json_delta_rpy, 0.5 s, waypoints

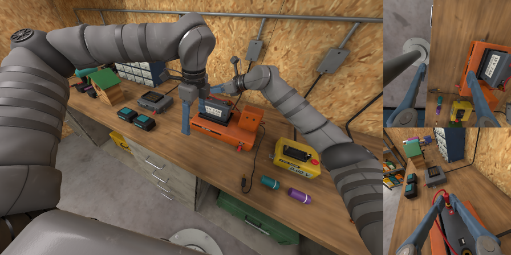R 696 56 210, 43 75 -51, 87 -50 0, 13. L 451 85 217, 9 -1 -100, 95 -30 9, 110. Camera 100 18 530, 69 15 -70, 22 -98 0

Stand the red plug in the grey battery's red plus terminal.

{"right": {"position": {"x": -0.2, "y": 0.0, "z": -6.5}, "grip": 0.00}, "left": {"position": {"x": -0.1, "y": 0.1, "z": 0.0}}}
